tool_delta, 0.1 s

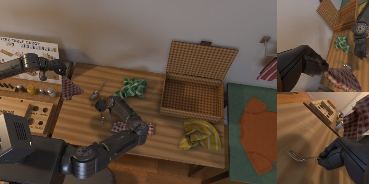R -230 1370 560, -3 100 2, -97 -3 23, 0, tips 11 35 103, 18 41 105, 3 43 104, -10 39 102, -23 41 91. L -393 1039 634, 0 100 1, -81 0 -59, 0, tips 12 -37 105, 18 -44 106, 3 -43 106, -10 -38 102, -23 -40 92. Base. Camera 1420, 1 89 45, 100 -1 0

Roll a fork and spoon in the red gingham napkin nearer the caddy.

R489478497498499520500t502506499i499495498m500498500r500500500l500500500 L499500500500500500500t506465479i497523489m501512494r500499500l500500500 B500500500
